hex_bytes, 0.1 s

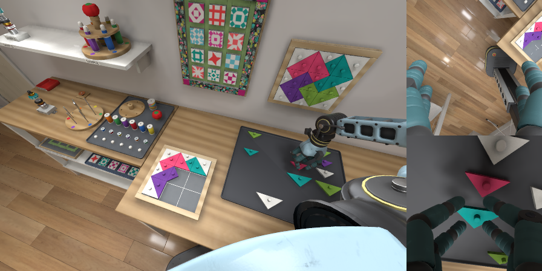R 417 618 332, -2 99 -12, 100 0 -9, 21, tips 19 -19 131, 19 19 131, -19 19 131, -19 -19 131. L -516 132 175, 0 100 0, 93 0 36, 112, tips 19 66 131, 19 -66 131, -19 -66 131, -19 66 131. Base. Head -21 52. Camera 686, 0 79 61, 100 0 0

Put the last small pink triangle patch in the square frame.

80B81C82F7F880A7F6CFE800800800800800800800800800800800800800800800800800800000800800800800800800800800800800800800800800800800800
